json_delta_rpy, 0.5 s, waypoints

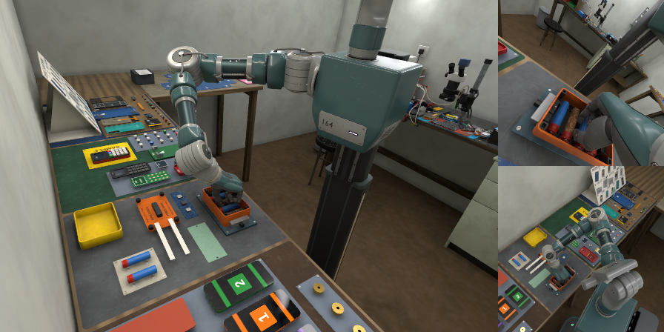R 313 -185 27, -1 -1 -100, -97 24 0, 4, tips 15 33 124, 16 60 125, 6 44 75, -10 40 66, -21 39 59. Base. Camera 792 326 591, -64 -57 -52, -70 71 8

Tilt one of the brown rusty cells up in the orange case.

{"arm": {"position": {"x": -0.3, "y": -6.9, "z": -2.0}, "rotation": {"roll": -11.9, "pitch": 2.9, "yaw": -0.3}, "grip": 0.05, "thumb": {"thumb_x": 0.4, "thumb_y": -0.5, "thumb_z": 0.2}, "index": {"index_x": 0.0, "index_y": 1.0, "index_z": 0.7}, "middle": {"middle_x": -0.4, "middle_y": 0.2, "middle_z": -0.4}, "ring": {"ring_x": 0.0, "ring_y": 0.0, "ring_z": 0.1}, "little": {"little_x": 0.2, "little_y": 0.0, "little_z": 0.0}}, "base": {"forward": 0.0, "left": 0.1, "turn_left": 0.1}}
